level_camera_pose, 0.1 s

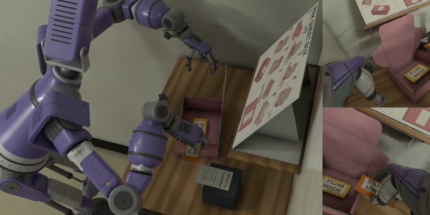R 57 1343 1083, 7 98 17, 97 -3 -26, 51, tips 14 20 124, 23 87 127, 7 85 126, -10 43 55. L 104 1321 1429, 4 96 -29, -94 14 32, 79, tips 15 0 124, 23 -93 125, 6 -94 125, -10 -40 66. Base. Camera 2304, -3 73 68, 100 4 0
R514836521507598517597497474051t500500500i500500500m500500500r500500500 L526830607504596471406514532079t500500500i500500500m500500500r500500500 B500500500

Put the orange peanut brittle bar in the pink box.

R517837535505598518597499478036t500516497m500484497r500499501 L526830607504596471406514532078r500500499
